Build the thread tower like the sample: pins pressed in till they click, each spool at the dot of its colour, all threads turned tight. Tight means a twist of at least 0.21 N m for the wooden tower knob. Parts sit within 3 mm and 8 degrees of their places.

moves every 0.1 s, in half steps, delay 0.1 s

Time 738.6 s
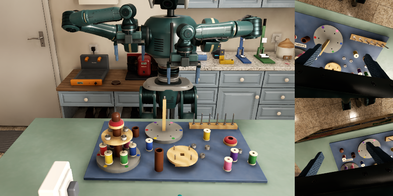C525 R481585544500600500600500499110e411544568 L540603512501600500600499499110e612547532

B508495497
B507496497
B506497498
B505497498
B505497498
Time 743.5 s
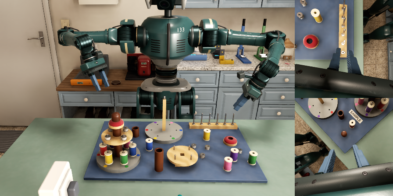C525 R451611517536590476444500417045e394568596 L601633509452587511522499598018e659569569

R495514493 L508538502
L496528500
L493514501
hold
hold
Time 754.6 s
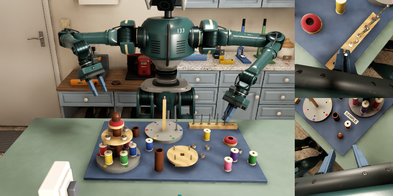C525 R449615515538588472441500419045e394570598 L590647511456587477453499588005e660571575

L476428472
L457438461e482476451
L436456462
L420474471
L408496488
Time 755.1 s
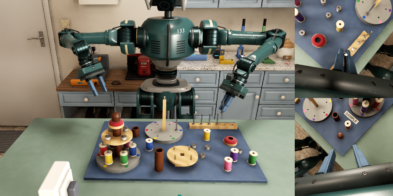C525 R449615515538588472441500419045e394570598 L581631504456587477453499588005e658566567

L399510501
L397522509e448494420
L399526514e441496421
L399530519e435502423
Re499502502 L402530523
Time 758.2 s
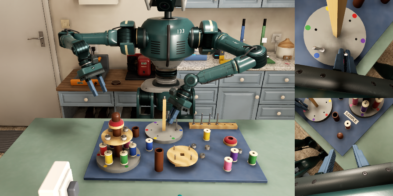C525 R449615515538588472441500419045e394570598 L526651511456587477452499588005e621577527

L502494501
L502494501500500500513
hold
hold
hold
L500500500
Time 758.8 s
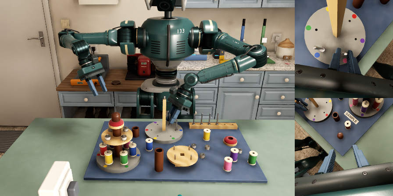C525 R449615515538588472441499419045e394570598 L526650511456587477452499588018e621576527

L502484501e503480499
L507466504
L525446508
L544434515
L562428520
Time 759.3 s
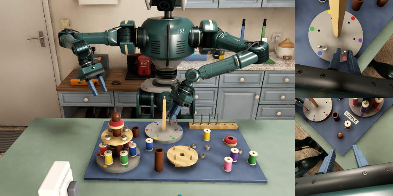C525 R449615515538588472441500419045e394570598 L529643512456587477452499588018e624571528

L572430522
L579436521e575458569
L584440520
L590450516
L596462510
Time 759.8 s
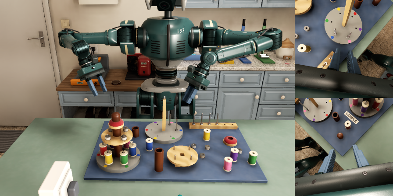C525 R449615515538588472441500419045e394570598 L547625517456587477452499588018e643561544

L601476503501502498500
L603492500
L599516494
L592538490
L576560486500500500500
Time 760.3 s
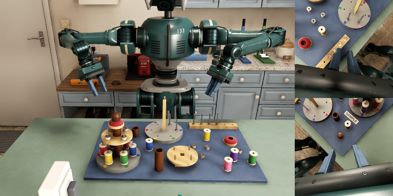C525 R449615515538588472441500419045e394570598 L573621518456587477453499588018e659565572

L559574485
L535572484
L516564486
L501546489
L495530493e495496478
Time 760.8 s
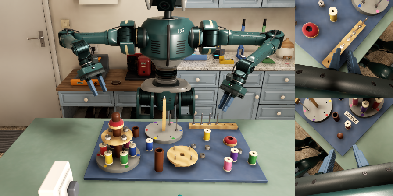C525 R449615515538588472441500419045e394570598 L586638515456587478453499588018e661570578

hold
L496502498
hold
hold
L489518495
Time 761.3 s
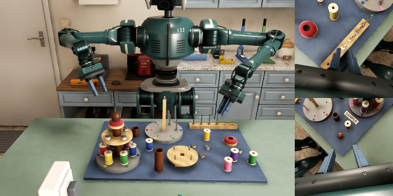C525 R449615515538588472441500419045e394569598 L585642514456587477453499588018e660569575

L481538488
L479542488
L483534489
L489522495
L494512499
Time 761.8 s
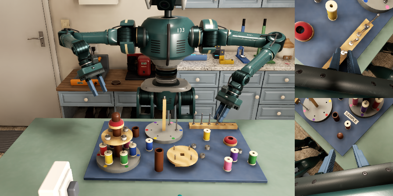C525 R449615515538588472441500419045e394569598 L581649511456587478453499588018e658571568

hold
hold
L501500498500500500482
hold
hold
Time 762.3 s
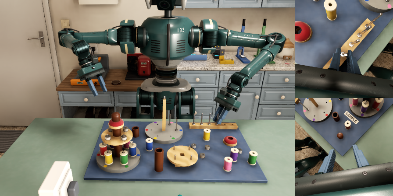C525 R449615515538588472441500419045e394569598 L580651511456587478453499588012e657571566

hold
hold
hold
L499480502
L500460500
Re500502500 L496444491e502480505
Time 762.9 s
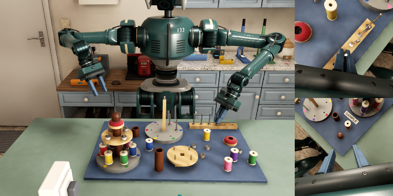C525 R449615515538588472441500419045e394569598 L580650511456587478453499588005e658571567

L487438480
L470438461
L451446446
L427462444
L411478449e441476408
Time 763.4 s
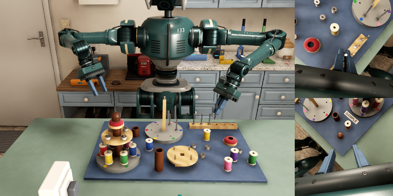C525 R449615515538588472441500419045e394569598 L575635504456587478453499588005e655566561

L401496462
L399506470
L396516475
L395524477
L398532476e410508433
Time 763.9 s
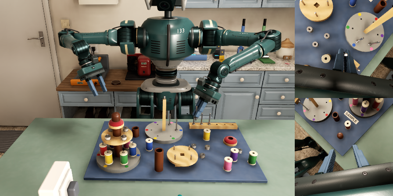C525 R449615515538588472441499419045e394570598 L550634493456587478453499588005e637563538

L406538478e414514444
L424538478
L443538480
L467534486
L483526494
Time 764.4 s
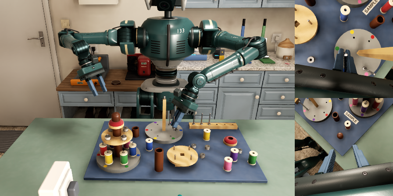C525 R449615515538588472441499419045e394570598 L527643488457587478453499588005e617568525

L496516498
hold
hold
hold
L500502500
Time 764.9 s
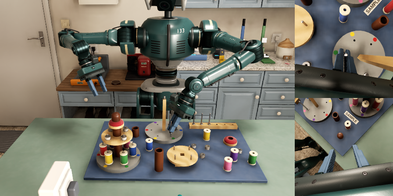C525 R449615515538588472441500419045e394570598 L525647487456587477453499588005e614570524

L500506500
L500512500
L500516500
L500520500
L504524502501500498500
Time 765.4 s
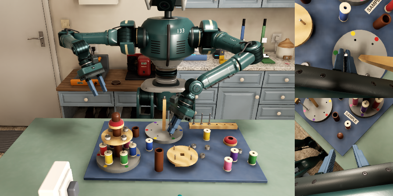C525 R449615515538588472441500419045e394570598 L525649487456587477453500588005e614571523

L505530503503500495500
L507534504
L509534504
R502502496500500500500 L507528504
R501500498 L504510502504498497500
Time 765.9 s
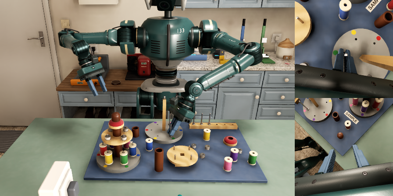C525 R449615515538588472441499419045e394570598 L525651487456587477453500588005e614573523

L500498500503498499500
L500494500
hold
hold
hold
L500494500500500500513
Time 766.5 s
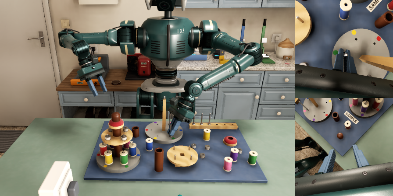C525 R449615515538588472441499419045e394570598 L525651487457587477453499588005e613573523

hold
hold
hold
L502500501
L504484502
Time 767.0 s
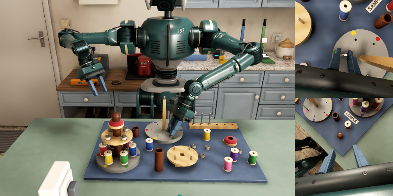C525 R449615515538588472441499419045e394570598 L525650487457587477453499588018e613573523

L507464504
Re500500500 L526446511e531462513
L547436521e550452525
L568434529
L579442535
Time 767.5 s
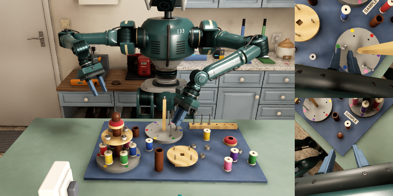C525 R449615515538588472441499419045e394570598 L532638490457587477453500588018e620565526

L589454536
L598470537
L600486541500500500500e585498580
L600500545e580504587
L595512552
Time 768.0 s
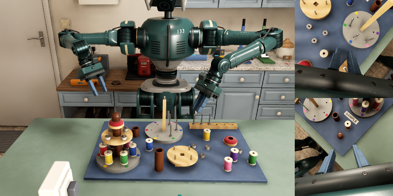C525 R449615515538588472441499419045e394571598 L557629500456587477452500588018e643561544

L590522556
L576526554
L562530546
L536536531
L514538516
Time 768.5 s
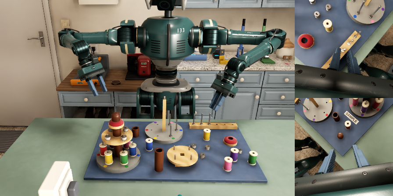C525 R449615515538588472441499419045e394570598 L576635513456587477452499588018e658566567

L500534504
L493526496
L493514496
hold
L500500500
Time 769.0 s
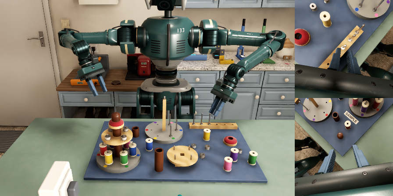C525 R449615515538588472441499419045e394570598 L576642514456587477453499588018e658568567

hold
L498504499
L492520494
L483536489
L479540488
L482534491e484504465
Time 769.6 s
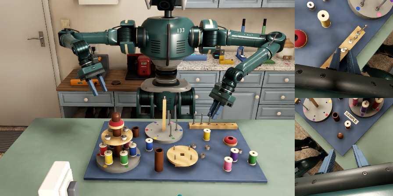C525 R449615515538588472441499419045e394570598 L574647512456587477453499588018e656569564

L489522495
L496510496
hold
hold
L500500500500500500482
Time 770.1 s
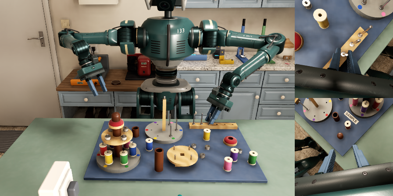C525 R449615515538588472441499419045e394570598 L572651511456587477453499588018e654570559

hold
hold
hold
hold
hold
L500482500
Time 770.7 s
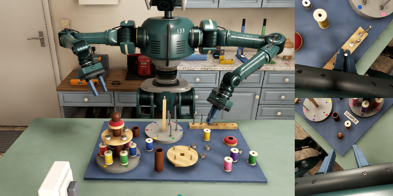C525 R449615515538588472441499419045e394570598 L572651511456587477453499588005e654570559

L499464502
L494450508
L488448516
L471448532
L451454549
